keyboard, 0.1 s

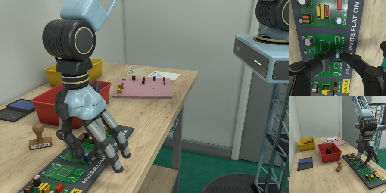R -148 382 557, 4 100 -1, 94 -4 -34, 11, tips 0 -19 176, 30 95 176, 0 15 179, -30 102 174. Camera 431, 0 39 92, 100 0 0

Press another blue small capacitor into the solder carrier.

> r6 w2 z9 thumb 0 -2 0 index 0 9 -5 middle 0 2 0 ring 0 7 -5
